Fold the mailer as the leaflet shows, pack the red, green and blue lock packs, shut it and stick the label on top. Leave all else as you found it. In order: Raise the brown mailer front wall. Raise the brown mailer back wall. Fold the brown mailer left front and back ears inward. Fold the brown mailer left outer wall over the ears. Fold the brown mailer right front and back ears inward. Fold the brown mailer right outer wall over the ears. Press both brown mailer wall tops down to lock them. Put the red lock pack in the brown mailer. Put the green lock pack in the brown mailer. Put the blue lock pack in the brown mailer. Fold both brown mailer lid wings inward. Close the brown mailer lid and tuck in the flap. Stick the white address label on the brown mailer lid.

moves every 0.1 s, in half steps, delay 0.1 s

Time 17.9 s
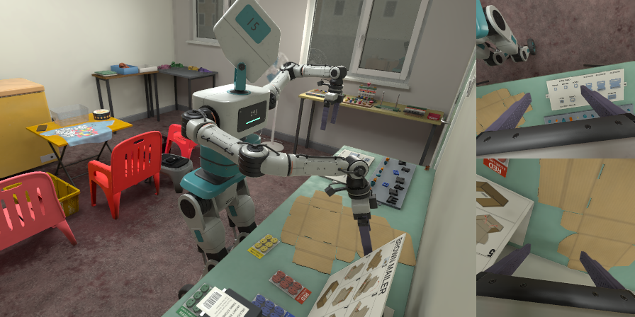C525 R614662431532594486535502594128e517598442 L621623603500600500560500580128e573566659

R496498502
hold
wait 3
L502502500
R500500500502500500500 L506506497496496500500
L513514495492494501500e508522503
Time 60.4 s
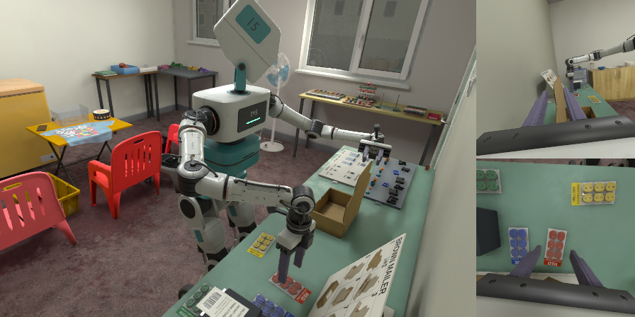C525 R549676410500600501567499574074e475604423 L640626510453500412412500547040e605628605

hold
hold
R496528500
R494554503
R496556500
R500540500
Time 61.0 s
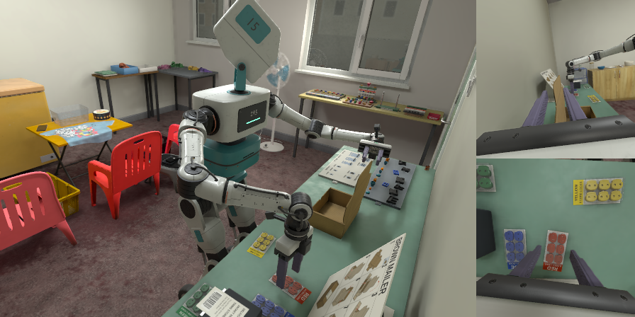C525 R548684410500600501567499574074e474606423 L640626510453500412412500547040e605628605

R500524500
R500514500500500500476
hold
hold
hold
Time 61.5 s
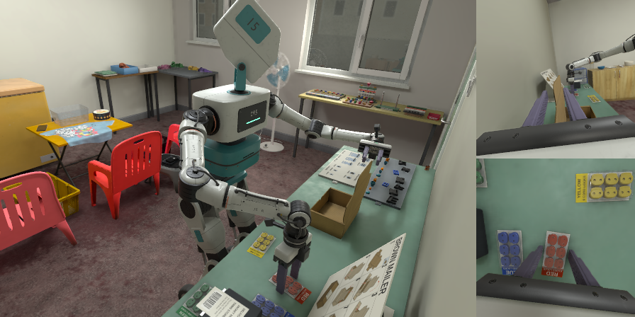C525 R548688410500600501567499574057e475609424 L640626510453500412412500547040e605628605

hold
R500500500500500500492
R498500500
R500488500e498490498
R500472500e498482496
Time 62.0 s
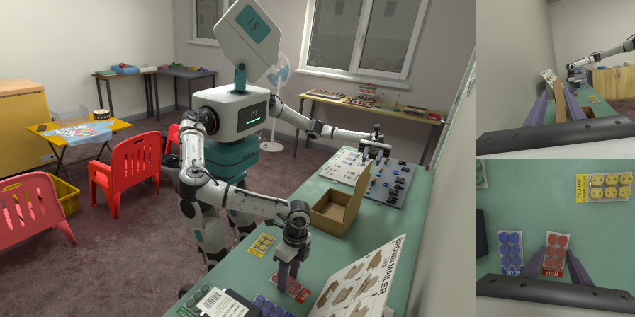C525 R548688410500600501567499574053e475609424 L640626510453500412412500547040e605628605

R500456500500500500505
R500452500
R500468500
R500490500
hold
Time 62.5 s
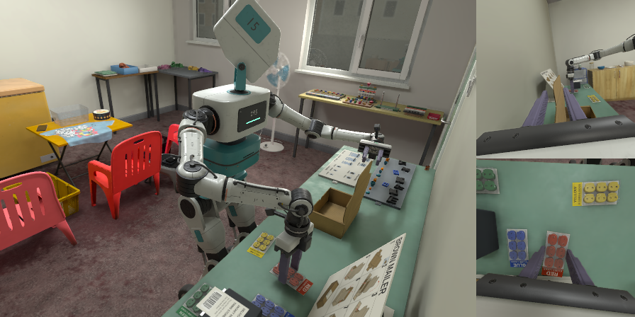C525 R548679410500600501567499574053e474605423 L640626510453500412412500547040e605628605

hold
hold
hold
R517490530500484500500
R535480563500468500500
R550472585498456500500
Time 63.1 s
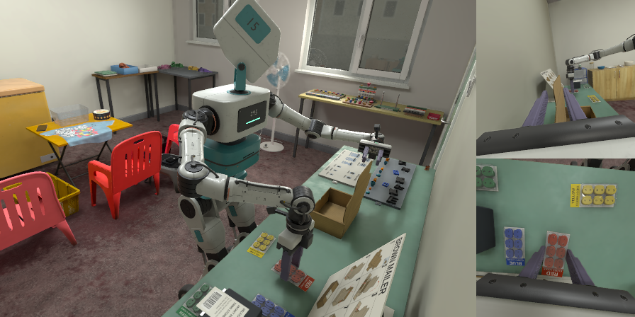C525 R551677414500600501561499579054e475605423 L640626510453500412412500547040e605628605

R555470595500450500500e551488508
R557470600500446500500
R557468600500446500500
R557466600502448500500
R559468600502448500500
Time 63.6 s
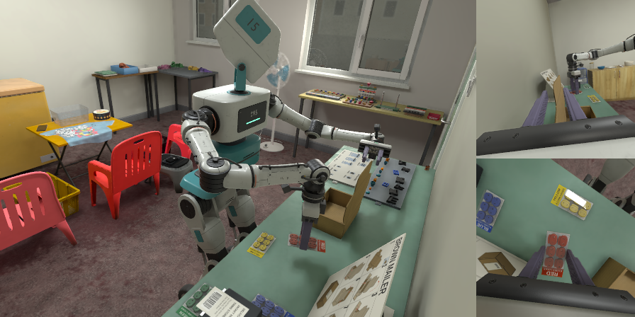C525 R566669440500600500517500598054e490602426 L640626510453500412412500547040e605628605

R561472600500446500500e576486536
R563476600500446498500e577486542
R567486597502446498500e578490550
R571494595502446500500e581494562
R575498594500446500500e582494573
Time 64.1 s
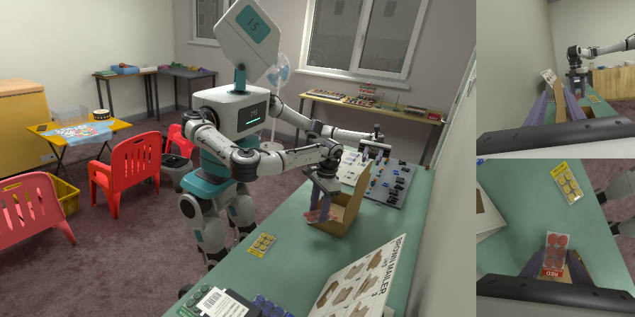C525 R583663467500600501467499594054e511599437 L640626510453500412412500547040e605628605

R577502594500444498500e579492582
R577502594500444496500
R574506588500448496500
R564536573500458498500
R550572555500470498500
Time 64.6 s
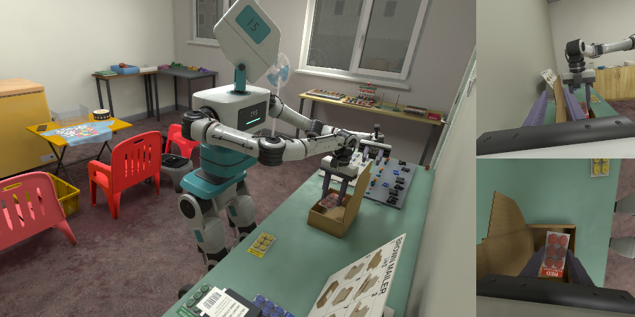C525 R603664492499600501425499567054e532598461 L640626510453500412412500547040e605628605

R534590531
R519592510500496496500
R508572501
R502546500
R500520498
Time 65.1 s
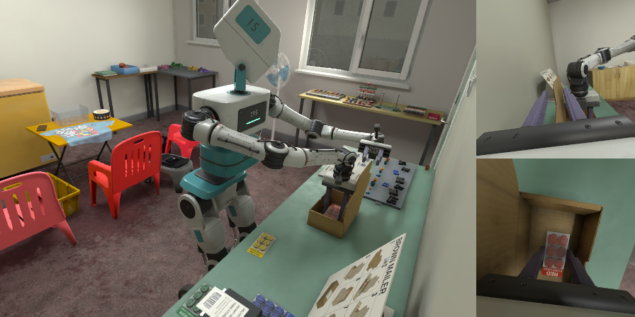C525 R609685499500600501419500559054e537608476 L640626510453500412412500547040e605628605

hold
R500500498
hold
R500500500500500502521
hold
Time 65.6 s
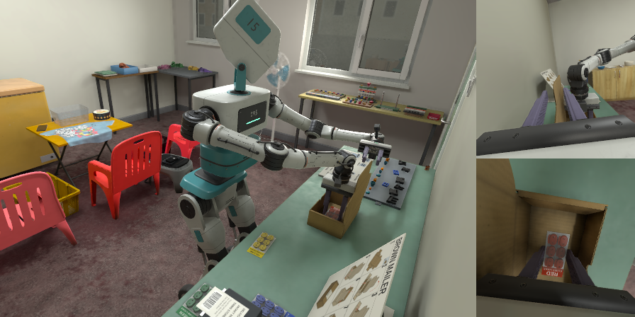C525 R609687498501600500419500559054e537609477 L640626510453500412412500547040e605628605

R500500500500500500500
hold
hold
hold
R500494500
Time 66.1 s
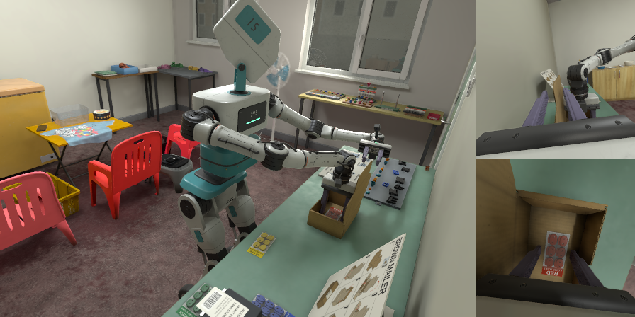C525 R609687498500600500419500559075e537609477 L640626510453500412412500547040e605628605

R498468498
R493436495e495466470
R483408488500502500500e493448454
R470396479500508500540
R445418458500518500500
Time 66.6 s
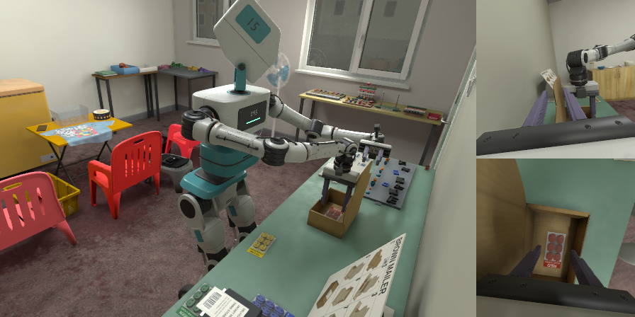C525 R606671496501600500420501560075e536603471 L640626510453500412412500547040e605628605

R422452434500526502500
R409480421502532502500
R405494418502534502500e417504400
R401502418500536504500e410504411
R401504418500536504500e405504422
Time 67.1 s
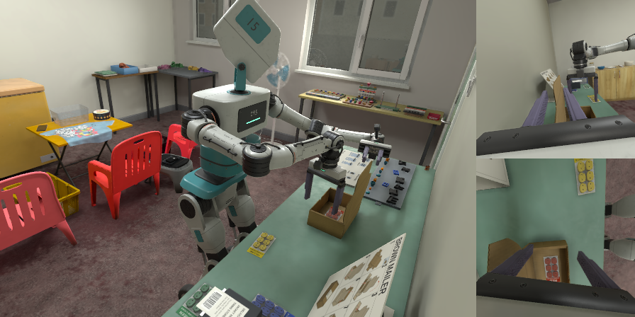C525 R585662478502600500438501579115e520599445 L640626510453500412412500547040e605628605

R403506418500536502500e402504432
R403506418500536502500e397500441
R403504418502536504500
R403504418502536504500
R402504416500534502500
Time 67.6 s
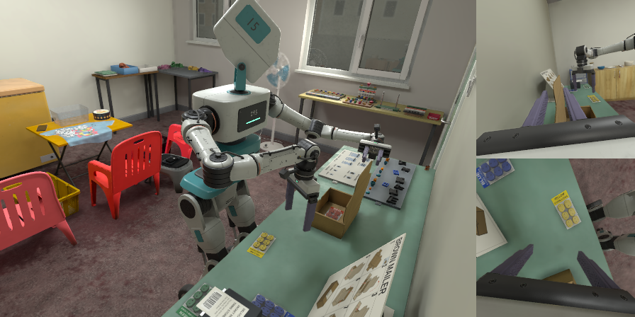C525 R558662456501600501468500595115e492599427 L640626510453500412412500547040e605628605

R403504418500534502500
R405504418500534502500
R405504420500534502500
R405504420500536502500
R405502420500536502500
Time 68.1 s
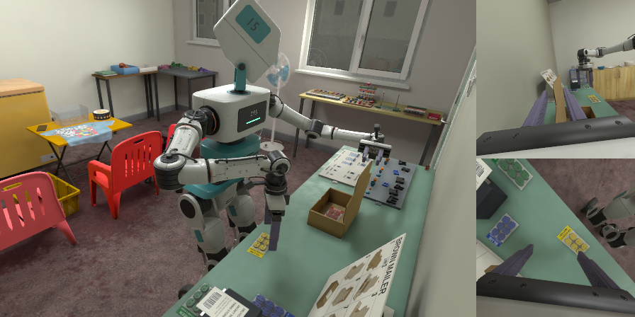C525 R532663434501600501500499600115e460599422 L640626510453500412412500547040e605628605

R405502420500534502500
R405504418498534502500
R405504418498534502500
R405502418500534502500
R405502420500536500500
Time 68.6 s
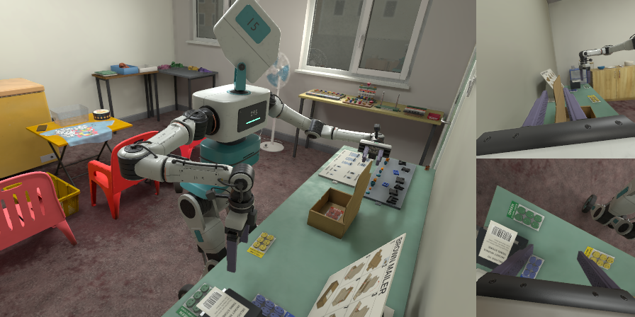C525 R506664411500600501533499595115e434596428 L640626510453500412412500547040e605628605

R407502422498534500500
R422502432498528502500
R440502448500522502500
R467502471500512500500
R489500491498504500500
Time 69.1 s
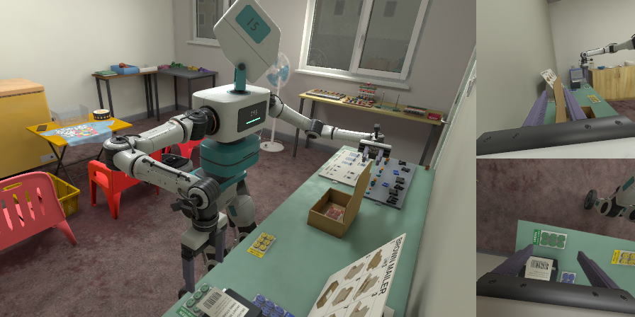C525 R485665394500600501556499583115e422593434 L640626510453500412412500547040e605628605

hold
hold
hold
hold
R494534499
R488568497
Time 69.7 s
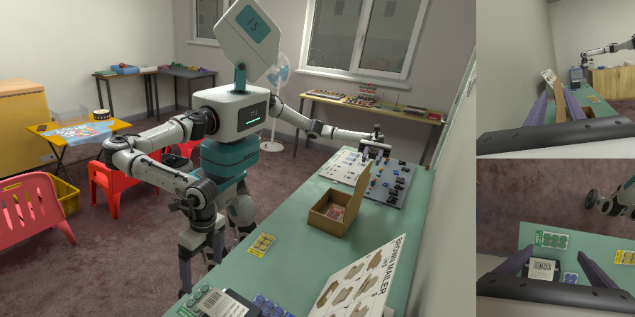C525 R485665393500600500557499582115e422593434 L640626510453500412412500547040e605628605

R488588497
R496588500
R500570500
R500546500
R500524500
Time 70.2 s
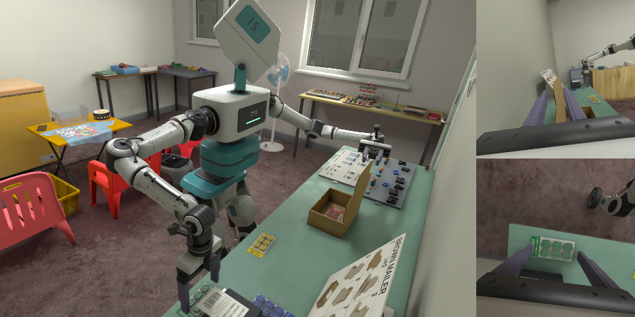C525 R483685393500600501557499582115e424595433 L640626510453500412412500547040e605628605

R500512502500500500475
hold
R500502500
hold
hold
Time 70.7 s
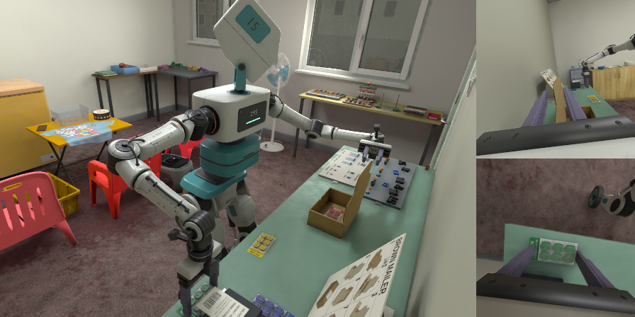C525 R483688393500600500557500582093e424595433 L640626510453500412412500547040e605628605

R500502500500500500494
R500500500
R500488500
R500472500
R500458500
R500452500
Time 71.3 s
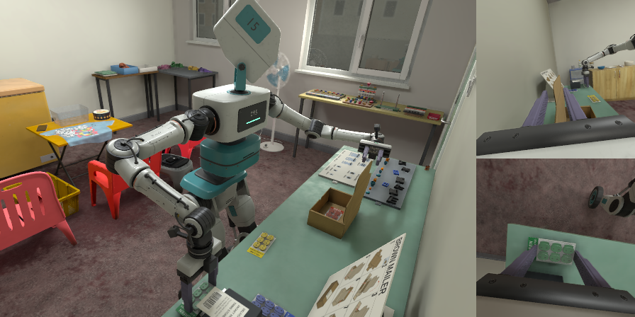C525 R483685393500600500557500582092e424595433 L640626510453500412412500547040e605628605

R500468500
R500488500
hold
hold
R500466500
R504430504
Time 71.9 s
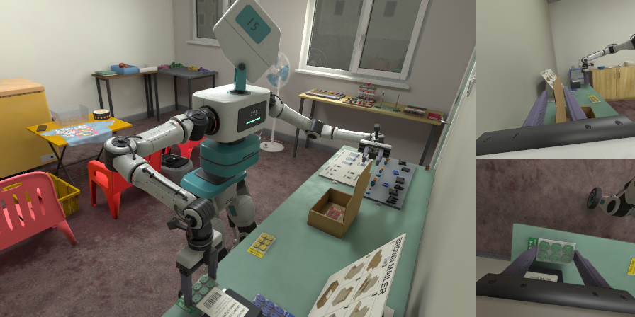C525 R483679393500600500557500582092e422594434 L640626510453500412412500547040e605628605

R526422521
R551436543
R575464560
R588488571
R593500576
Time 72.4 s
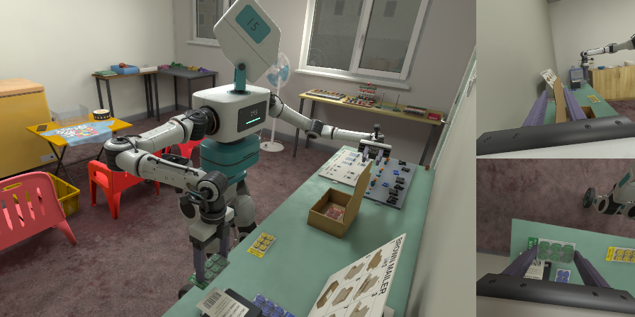C525 R493663401500600500557500582092e424594433 L640626510453500412412500547040e605628605

R593502578
R593502576502502498500
R593500576e578514473
R593500576
R593498576
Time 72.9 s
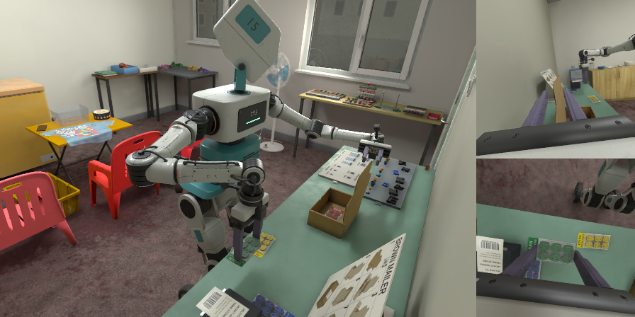C525 R518663422500600500558500582092e443599425 L640626510453500412412500547040e605628605

R591500577
R591500577
R593500576
R593500576
R593500574500502500500
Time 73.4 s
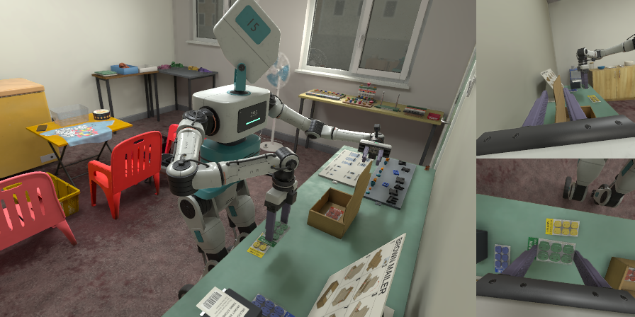C525 R543663443500600501557500582092e471604422 L640626510453500412412500547040e605628605

R593500574
R593500576e605500539
R593502576e600496545
R593500576
R593500576
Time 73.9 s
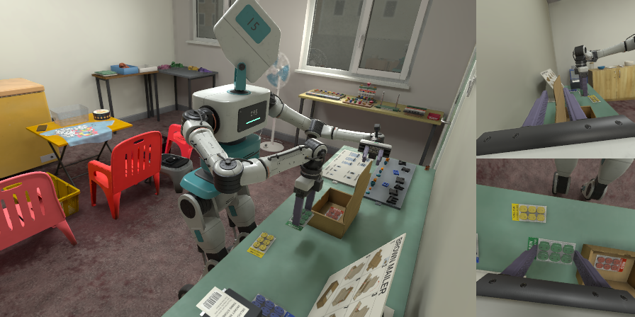C525 R569663464499600500558500581092e502605432 L640626510453500412412500547040e605628605

R593500576
R593500576
R593500576
R593504574
R584526567500502496500e559492596
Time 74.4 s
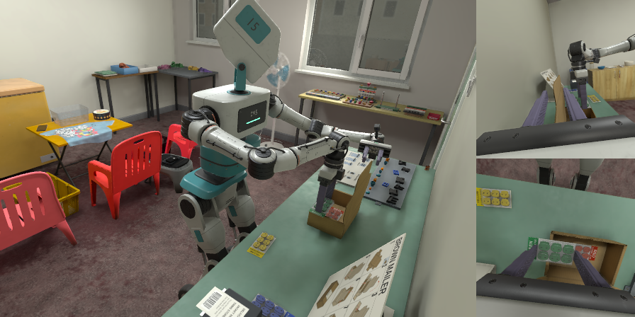C525 R594663485499600501558500581092e527604453 L640626510453500412412500547040e605628605

R569552559
R544574537
R522586518
R508572503
R502546500
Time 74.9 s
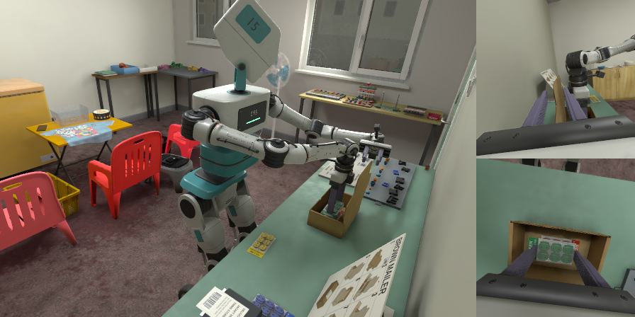C525 R609678498500600500559500581092e537607476 L640626510453500412412500547040e605628605

R500520500
R500506500
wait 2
R500500498500500500522
hold
R500500500
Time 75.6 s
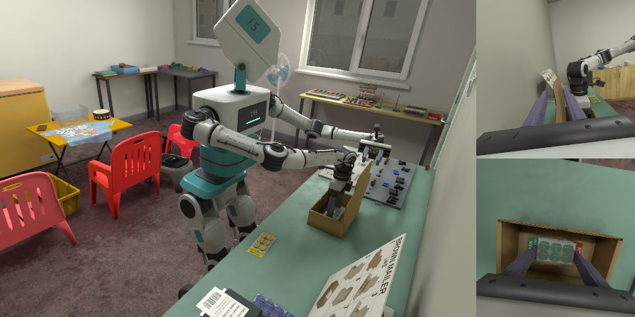C525 R609684498501600500559499581092e537610477 L640626510453500412412500547040e605628605

hold
hold
hold
R498482498
R494452497
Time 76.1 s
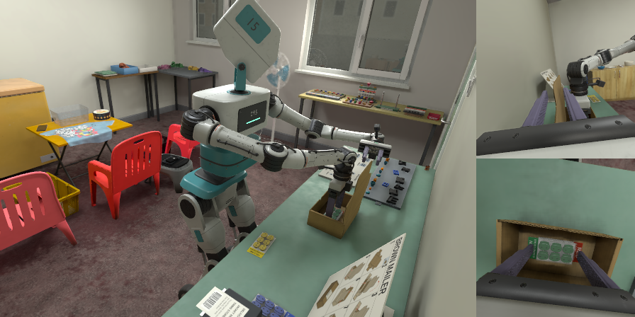C525 R609684498500600500559500581114e537610477 L640626510453500412412500547040e605628605

R487424487500496500500
R473404477500492500500e488456445
R457416454500482502500e472458425
R438450426500470502500
R424480410502462502500
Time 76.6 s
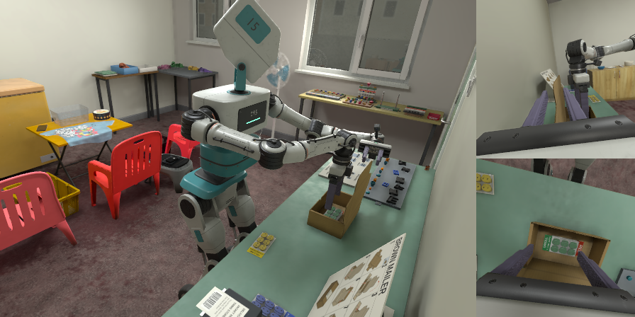C525 R602663491501600500550500586114e533602464 L640626510453500412412500547040e605628605

R419494404502458502500
R421502402500456502500
R423504400500456502500
R425504400500458502500e414498433
R426504397500458502500e417490443
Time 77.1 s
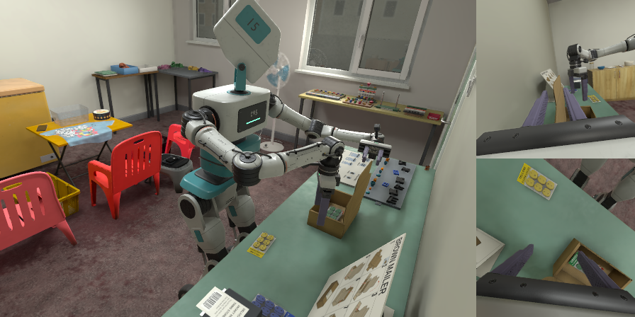C525 R581662464501600501513499599114e513603439 L640626510453500412412500547040e605628605

R430504397498458502500
R432504397498458500500
R434504397500458500500
R434504395500456502500
R434502395498456502500
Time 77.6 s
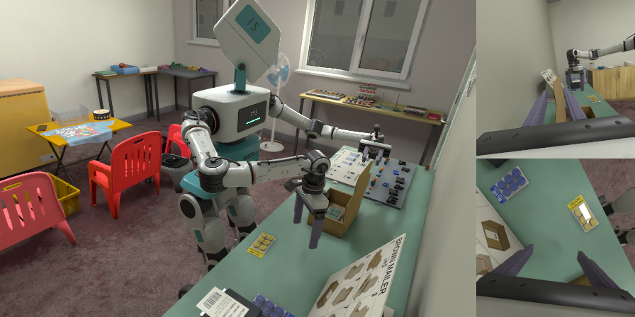C525 R562663436501600501473499596114e489602426 L640626510453500412412500547040e605628605

R432502395498458500500
R432504395500458500500e438490489
R434504395500456500500e445488492
R434504397498456500500e451492495
R434504397498458500500e461492496
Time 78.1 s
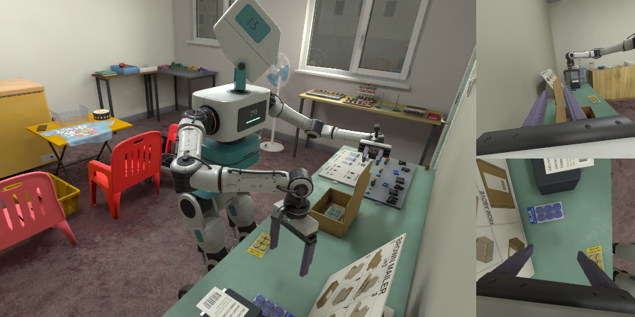C525 R544664407501600501437499578114e471600422 L640626510453500412412500547040e605628605

R439502404498462500500
R451502421498468500500 L500500500
R468500449498478500500
R485500477498490500500
R497500494
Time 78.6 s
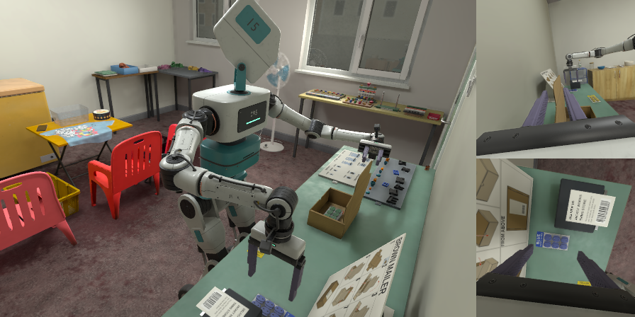C525 R531664387500600501418500558114e464599422 L640626510453500412412500547040e605628605

hold
R502500502500500500500
R502518500
R502550498
R500578498
R500590500
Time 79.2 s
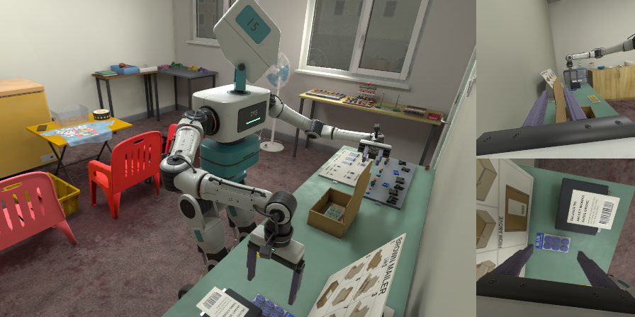C525 R531669387500600501418500557114e465601422 L640626510453500412412500547040e605628605

R500580500
R500558500
R500534500
R500518500
R500508500500500500475
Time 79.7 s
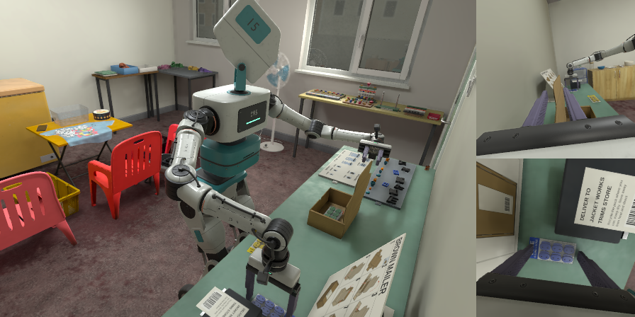C525 R531687387500600501418500557114e466608423 L640626510453500412412500547040e605628605

hold
hold
hold
hold
hold
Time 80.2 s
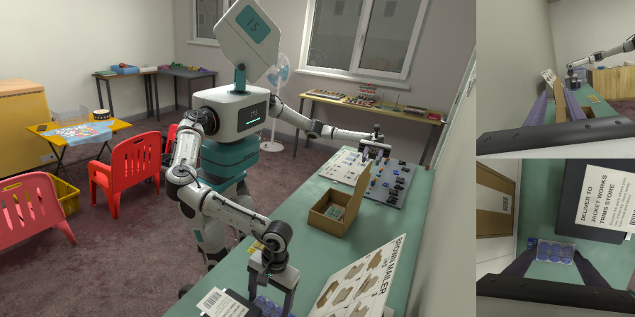C525 R531688387500600501418500557093e466608423 L640626510453500412412500547040e605628605

R500494500500500500495
R500480500
R500464500
R500452500e494476497
R500458500
hold
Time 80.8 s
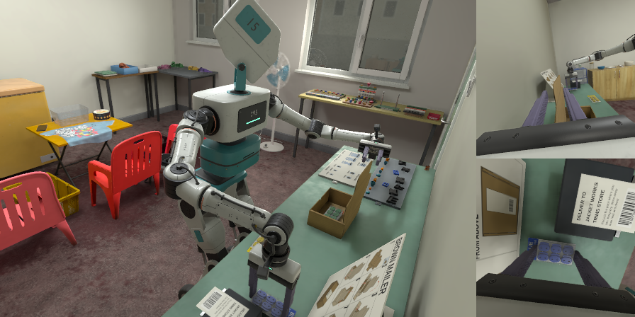C525 R531682387500600500418500557092e465605422 L640626510453500412412500547040e605628605

R500498500
hold
hold
R500464500
R502430504500502500500
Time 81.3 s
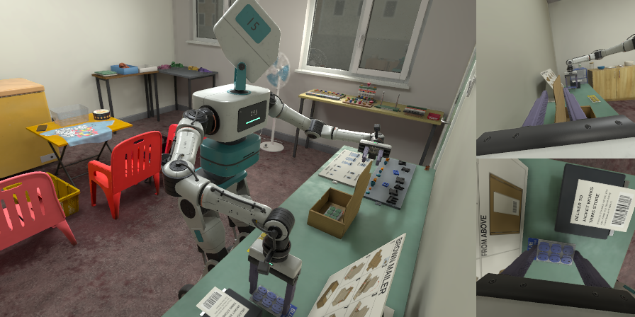C525 R531679387500600501418500557092e465604422 L640626510453500412412500547040e605628605

R517422526500510500500
R534436553500522500500
R549462577500532502500
R559486594502536502500e530494501
R563500600502538500500
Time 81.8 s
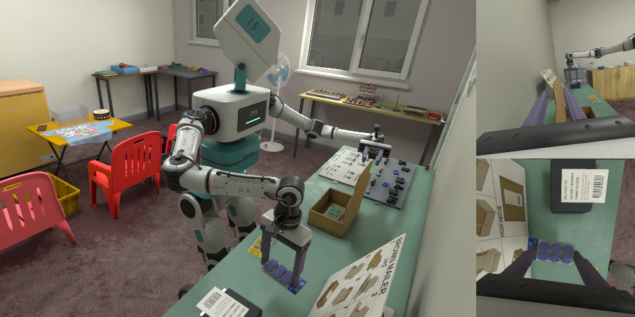C525 R539663400500600500430500571092e466600422 L640626510453500412412500547040e605628605

R563502598502540500500
R561502600502542500500
R561500600500542500500
R561500600500540500500
R561500598502540500500
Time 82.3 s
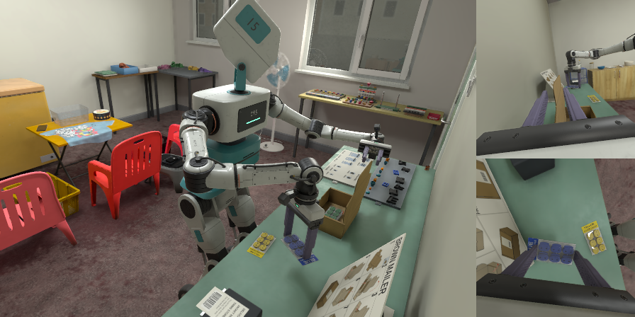C525 R556663427500600500461500592092e479601423 L640626510453500412412500547040e605628605

R561500598502540500500e571502522
R563500598500540500500e573502528
R563500600500540498500e576504534
R563502598502540498500e577504540
R567500593502540500500
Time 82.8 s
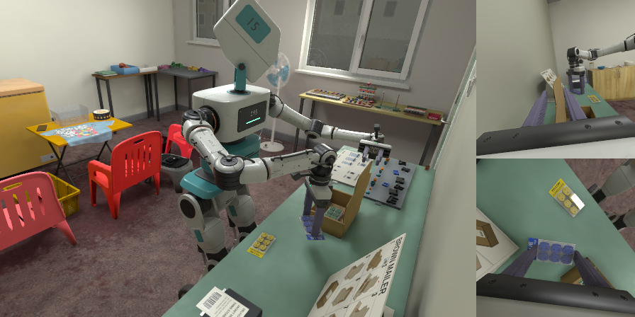C525 R573663454500600500497500600092e499603430 L640626510453500412412500547040e605628605

R572500593500540500500
R574500590500540498500
R574500588500540498500
R576500588500540498500
R576502588500540498500e570490591
